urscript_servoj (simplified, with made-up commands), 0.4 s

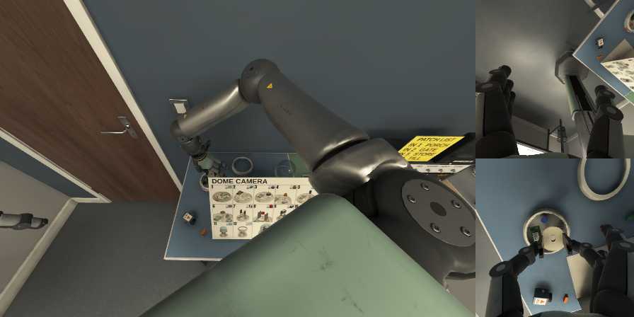R joints 97 12 -128 84 -65 3 -67, 564 -151 112, 5 -21 -98, -66 -74 12, 43, tips 0 -31 144, 23 78 145, 0 29 146, -23 78 145. L joints 162 53 -133 128 -84 41 -118, 381 302 467, 0 0 -100, 0 -100 0, 126, tips 0 76 145, 23 -74 147, 0 -74 147, -23 -74 147. Torso joints 860. Base. Camera 120 -37 758, 53 -33 -78, -52 -86 0
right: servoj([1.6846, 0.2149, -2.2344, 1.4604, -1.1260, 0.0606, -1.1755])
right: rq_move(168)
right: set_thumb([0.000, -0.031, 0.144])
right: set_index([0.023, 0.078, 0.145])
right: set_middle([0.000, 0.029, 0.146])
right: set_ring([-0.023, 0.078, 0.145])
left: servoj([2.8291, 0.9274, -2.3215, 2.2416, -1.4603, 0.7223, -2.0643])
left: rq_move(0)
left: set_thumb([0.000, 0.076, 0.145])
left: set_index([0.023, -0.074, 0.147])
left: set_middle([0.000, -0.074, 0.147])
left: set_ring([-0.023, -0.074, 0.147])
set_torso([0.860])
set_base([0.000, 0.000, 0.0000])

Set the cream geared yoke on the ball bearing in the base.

right: servoj([1.6584, 0.2005, -2.2296, 1.4491, -1.1054, 0.0253, -1.2582])
right: rq_move(198)
right: set_thumb([0.000, -0.012, 0.139])
right: set_middle([0.000, 0.000, 0.136])
left: servoj([2.8328, 0.9269, -2.3209, 2.2390, -1.4639, 0.7271, -2.0680])
set_torso([0.858])
set_base([0.000, 0.000, 0.0003])
